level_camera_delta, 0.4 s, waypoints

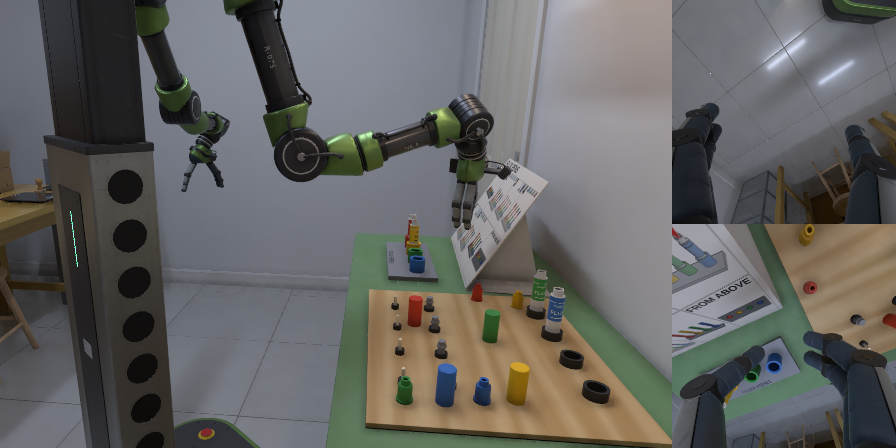R 297 260 1030, -1 100 1, -46 1 -89, 40, tips 0 -29 145, 12 28 147, -12 28 147. L -491 335 1744, 0 100 0, -70 0 -71, 126, tips 0 75 145, 12 -74 147, -12 -74 147. Base. Camera 433, 1 26 97, 100 -2 0

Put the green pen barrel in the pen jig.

R603507375499500499500t500500500i500500500m500501500 L500500500500500500500 B500500500
